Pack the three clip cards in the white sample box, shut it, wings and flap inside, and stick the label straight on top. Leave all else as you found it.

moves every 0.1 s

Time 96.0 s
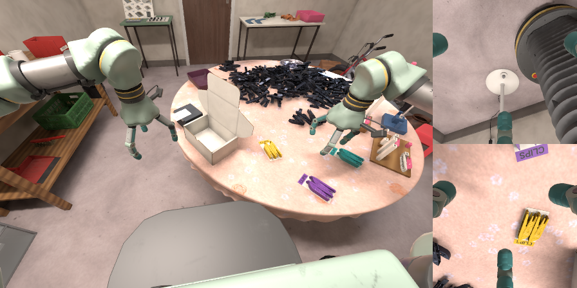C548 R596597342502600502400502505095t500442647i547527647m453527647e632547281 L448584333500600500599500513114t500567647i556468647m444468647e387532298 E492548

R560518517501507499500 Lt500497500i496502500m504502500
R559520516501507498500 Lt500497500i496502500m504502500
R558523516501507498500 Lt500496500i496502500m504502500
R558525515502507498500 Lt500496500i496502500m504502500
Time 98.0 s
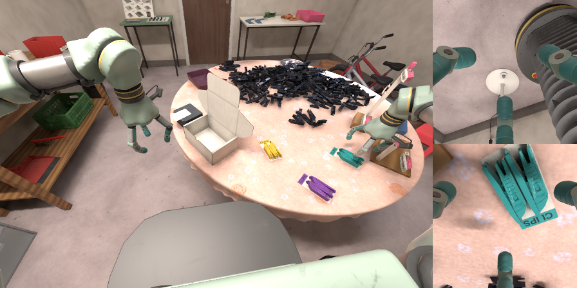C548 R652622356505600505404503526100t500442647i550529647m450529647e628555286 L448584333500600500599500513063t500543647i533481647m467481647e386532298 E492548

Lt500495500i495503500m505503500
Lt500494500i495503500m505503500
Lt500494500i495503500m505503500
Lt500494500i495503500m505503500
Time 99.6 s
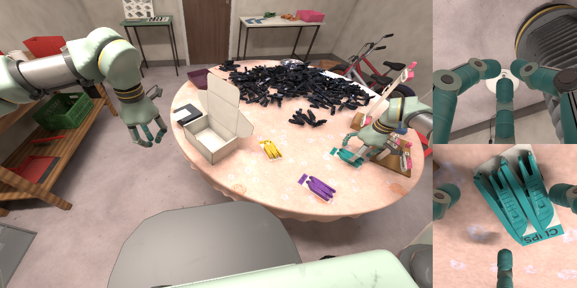C548 R652632356505600505404503526093t500445647i547527647m453527647e627560287 L448584333500600500599500513009t500514647i511494647m489494647e386532298 E492548

R499513499e495505507 Lt500496498i494503497m506503497
Lt500498499i499500499m501500499
Lt500499500
hold
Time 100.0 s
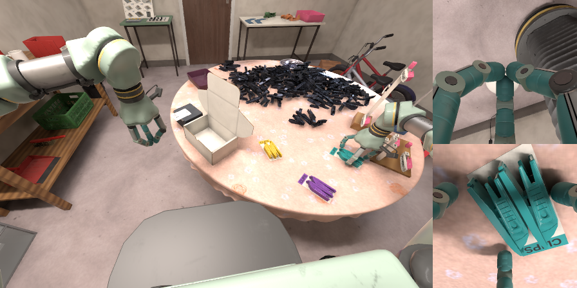C548 R652636357504600505404503526095t500444647i548528647m452528647e626560289 L448584333500600500599500513003t500510646i508495646m492495646e387532298 E492548

Ri501501500
Rt500504500i496498500m503498500
Rt500505500m504498500
hold
Rt500503500i496497500m504498500
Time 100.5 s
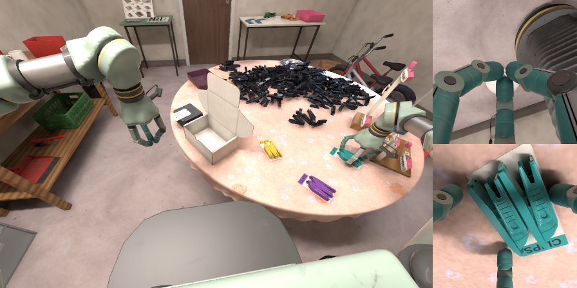C548 R652636356504600505404503526088t500449647i546527646m455526647e626560289 L448584333500600500599500513004t500510647i508495646m491495646e387532298 E492548

Rt500504500i496497500m504498500
Rt500504500i496497500m504498500
Rt500505500i495498500m504498500
Rt500505500i495498500m504497500
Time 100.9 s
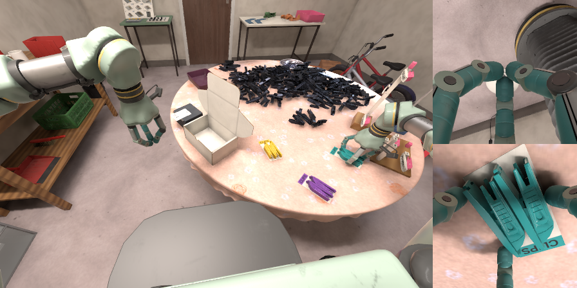C548 R652636356504600505404503526079t500454647i542524646m459524647e626560289 L448584333500600500599500513004t500510647i508495646m491495646e387532298 E492548

Rt500505500i495498500m504497500
Rt500505500i496497500m504497500
Rt500501500i500500501m505498500
Rt500502499i497498500m503499499
Rt500505499i492495499m507497499
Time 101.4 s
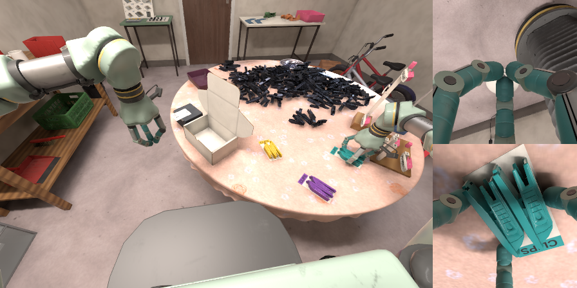C548 R652636356504600505404503526073t500457647i541524647m462521647e626560289 L448584333500600500599500513004t500510647i508495646m491495646e387532298 E492548

Rt500509498i487492497m511495497
R498496498i486492498
R492484498500499499500i486493498
R484469496500497499500i487494498m509500499
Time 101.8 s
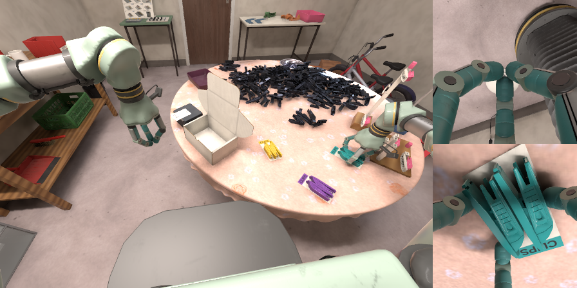C548 R651635356505600505403503526067t500461646i541523646m466517645e627560288 L448584333500600500599500513004t500510647i508495646m491495646e386532298 E492548

R470458494500494500500i488493498m508502499
R458456491500493500500
R448461489500492500500i488492498
R443467488500492500500
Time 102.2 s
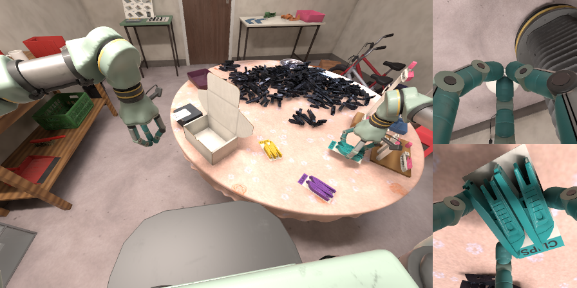C548 R639621354505600505402504519066t500462646i541524646m467518646e631553281 L447584333500600500599500513004t500510647i508495646m491495646e386532298 E492548

R441473488500492501500
R439476487499492501500m508502499
R437480487499492501500
R436483486499492500500
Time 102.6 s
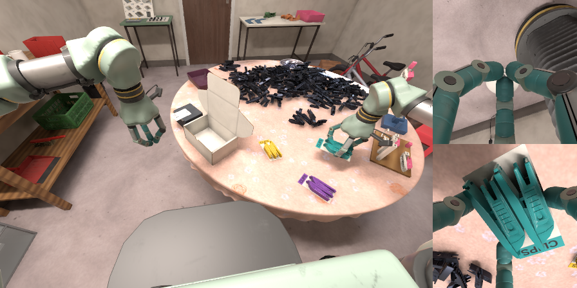C548 R618613350505600506400504509066t500462646i541523646m467518645e632551278 L448584333500600500599500513004t500510647i508495646m491495646e387532298 E492548

R435486486500492501500
R435488486500492501500
R435490487500492501500t500503500m507502500
R435492487500492500500e486498526
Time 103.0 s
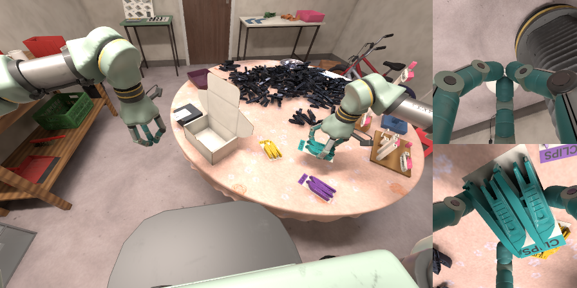C548 R596609346504600506400504499067t500462646i542523647m467519646e631551283 L448584333500600500599500513004t500510647i508495646m491495646e387532298 E492548

R435494488500492500500
R435496487499492500500
R435497488499492501500
R434498488499492501500
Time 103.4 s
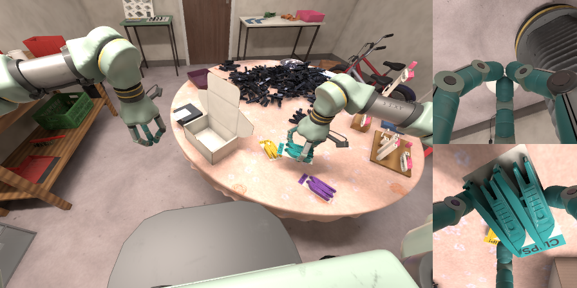C548 R573608342504600506401504490067t500462646i542523647m467519646e624551293 L448584333500600500599500513004t500510647i508495646m491495646e387532298 E492548

R434498489500492501500
R434498490500492500500
R434499491500492500500
R434499492500492500500
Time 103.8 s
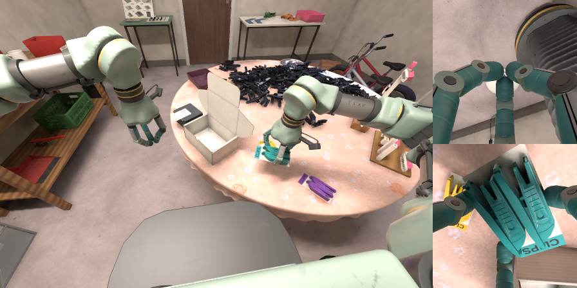C548 R550608340503600506402504480067t500462646i542523647m467519646e613552307 L448584333500600500599500513004t500510647i508495646m491495646e387532298 E492548

R434499493500492501500
R434498495500492501500
R434497496500492500500
R434497497500492500500
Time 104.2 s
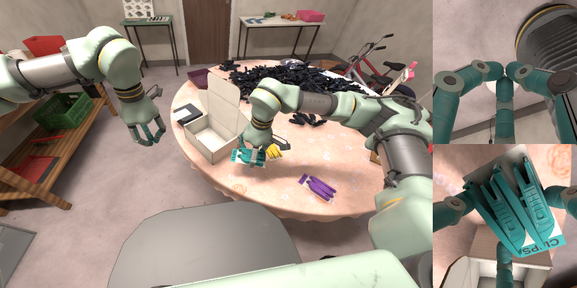C548 R528608338502600506404504471067t500462646i542523647m467519646e595554320 L448584333500600500599500513004t500510647i508495646m491495646e387532298 E492548

R434496498501492500500
R435496498501492501500
R437494499501492501500
R440494500500493500500
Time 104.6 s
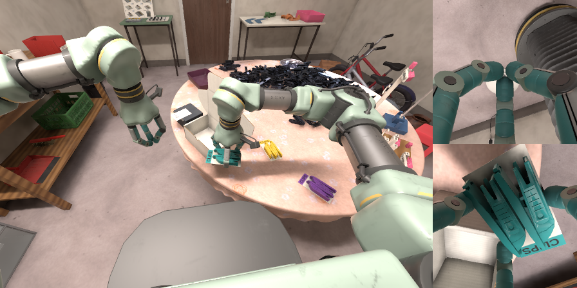C548 R505607338501600507408504462067t500462646i542523647m467519646e574553329 L448584333500600500599500513004t500510647i508495646m491495646e387532298 E492548

R449494501500494500500
R459495501500496500500
R476497500
R489498499i486494497m507503498
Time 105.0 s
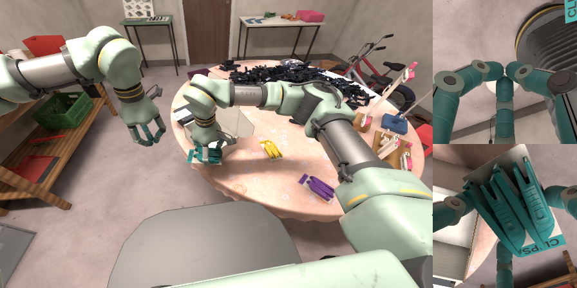C548 R489605339502600507410504457067t500462646i542523647m467519646e559552332 L448584333500600500599500513004t500510647i508495646m491495646e388532298 E492548

hold
hold
hold
hold
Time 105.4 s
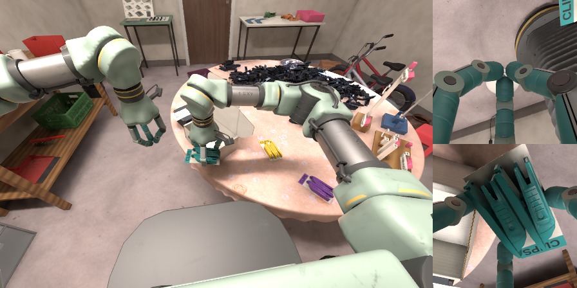C548 R489605339501600507410504457067t500462646i542524646m467519646e558552332 L448584333500600500599500513004t500510647i508495646m491495646e387532298 E492548

hold
R502499499
hold
R502499500
hold
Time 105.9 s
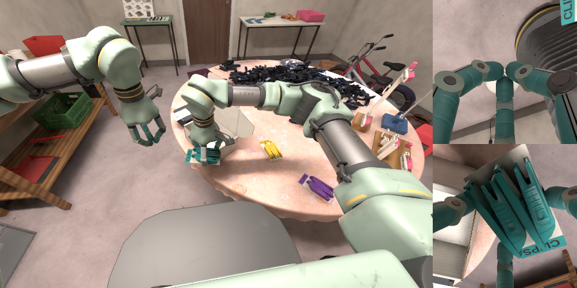C548 R489605339501600507410504457067t500462646i542524646m467519646e558552332 L448584333500600500599500513004t500510647i508495646m491495646e387532298 E492548

hold
hold
B500501499
B503507491
B509518476
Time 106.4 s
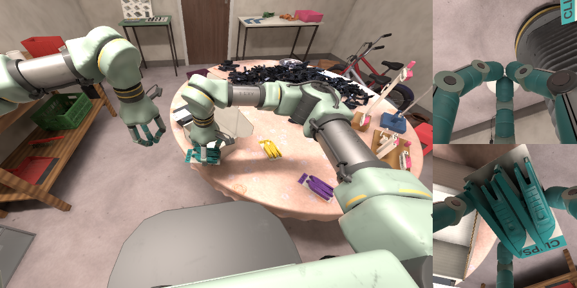C548 R489605339501600507410504457067t500462646i542524646m467519646e557552332 L448583333500600500599500513004t500510647i508495646m491495646e386532297 E492548

B517532458
B523543443
B528551433
B530555427
